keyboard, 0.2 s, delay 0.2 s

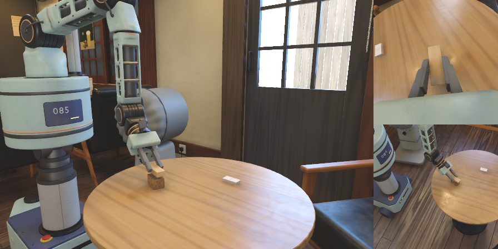R -87 286 710, 43 58 -69, -85 0 -53, 24. Camera 953, 0 21 98, 100 1 0

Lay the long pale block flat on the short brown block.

> d1 f4 x9
